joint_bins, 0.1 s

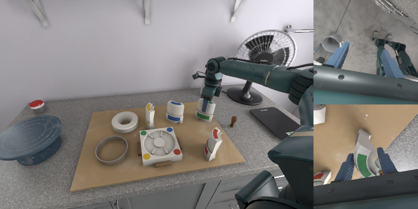R joints 91 71 -100 72 93 -80 -27, 470 -533 93, 1 -1 -100, 47 -88 1, 49. L joints 112 82 -85 119 -73 112 -140, 328 370 281, -1 0 -100, 0 -100 0, 69. Torso joints 485. Base. Camera 105 -44 518, 70 -40 -59, -50 -87 0

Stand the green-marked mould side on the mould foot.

128 128 128 128 128 128 128 32 128 128 128 128 128 128 128 160 128 128 128 128
